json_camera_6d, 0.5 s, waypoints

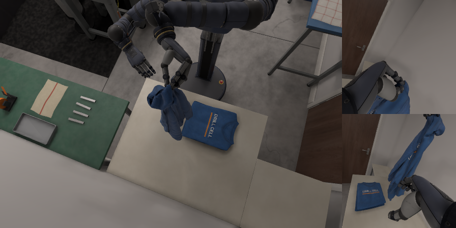R -111 -239 996, 45 39 80, 44 68 -58, 75, tips 15 1 125, 21 92 126, 4 92 125, -12 93 122, -27 94 107. L 2 -88 578, -27 96 8, -95 -28 15, 0, tips 13 -34 122, 22 -47 124, 9 -50 127, -13 -48 122, -27 -49 109. Base. Camera 2196, -8 -26 -96
{"right": {"position": [-0.111, -0.239, 0.996], "rotation": [0.775, -0.618, -0.137, 0.440, 0.681, -0.585], "gripper": 0.075, "thumb": [0.015, 0.001, 0.125], "index": [0.021, 0.092, 0.126], "middle": [0.004, 0.092, 0.125], "ring": [-0.012, 0.093, 0.122], "little": [-0.027, 0.094, 0.107]}, "left": {"position": [0.002, -0.088, 0.578], "rotation": [-0.166, 0.039, -0.985, -0.948, -0.281, 0.148], "gripper": 0.000, "thumb": [0.013, -0.034, 0.122], "index": [0.022, -0.047, 0.124], "middle": [0.009, -0.050, 0.127], "ring": [-0.013, -0.048, 0.122], "little": [-0.027, -0.049, 0.109]}, "base": [0.000, 0.000, 0.000]}

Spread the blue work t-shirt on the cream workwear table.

{"right": {"position": [-0.060, -0.221, 0.992], "rotation": [0.656, -0.739, 0.154, 0.654, 0.454, -0.605], "gripper": 0.076, "thumb": [0.015, 0.001, 0.125], "index": [0.021, 0.092, 0.126], "middle": [0.004, 0.092, 0.125], "ring": [-0.012, 0.093, 0.122], "little": [-0.027, 0.094, 0.107]}, "left": {"position": [0.004, -0.076, 0.575], "rotation": [-0.153, 0.025, -0.988, -0.953, -0.269, 0.141], "gripper": 0.000, "thumb": [0.019, -0.062, 0.110], "index": [0.018, -0.029, 0.115], "middle": [0.005, -0.037, 0.120], "ring": [-0.012, -0.047, 0.122], "little": [-0.028, -0.050, 0.109]}, "base": [0.000, 0.000, 0.000]}
